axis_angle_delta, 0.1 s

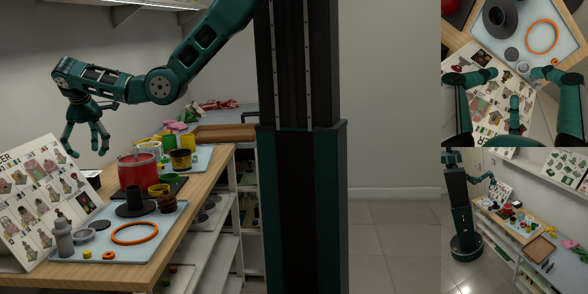R 172 -523 1020, 0 0 -100, 86 51 0, 64, tips 0 -41 147, 35 20 147, -35 20 147. Base. Camera 993 406 1320, -83 -50 -26, -49 86 -9

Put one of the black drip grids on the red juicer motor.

position: -0.1 0.1 -1.4; gripper: 6.4; thumb: 0.0 0.0 0.0; index: 0.0 0.0 0.0; middle: 0.0 0.0 0.0
base: 0.0 0.0 0.0
